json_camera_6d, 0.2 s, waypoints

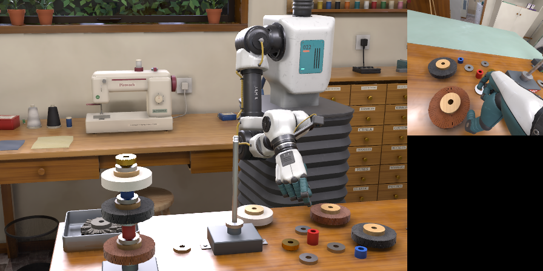R 266 166 1329, 39 91 15, -19 25 -95, 34, tips 15 14 110, 15 81 111, 6 44 74, -10 40 66, -22 39 59. Base. Camera 551, 0 -97 -25
{"arm": {"position": [0.266, 0.166, 1.329], "rotation": [0.898, -0.345, -0.273, -0.195, 0.246, -0.950], "gripper": 0.034, "thumb": [0.015, 0.014, 0.110], "index": [0.015, 0.081, 0.111], "middle": [0.006, 0.044, 0.074], "ring": [-0.010, 0.040, 0.066], "little": [-0.022, 0.039, 0.059]}, "base": [0.000, 0.000, 0.000]}

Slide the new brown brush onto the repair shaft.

{"arm": {"position": [0.308, 0.165, 1.336], "rotation": [0.907, -0.368, -0.203, -0.113, 0.251, -0.961], "gripper": 0.034, "thumb": [0.015, 0.013, 0.110], "index": [0.015, 0.081, 0.111], "middle": [0.006, 0.044, 0.074], "ring": [-0.010, 0.040, 0.065], "little": [-0.021, 0.039, 0.059]}, "base": [0.000, 0.000, 0.000]}
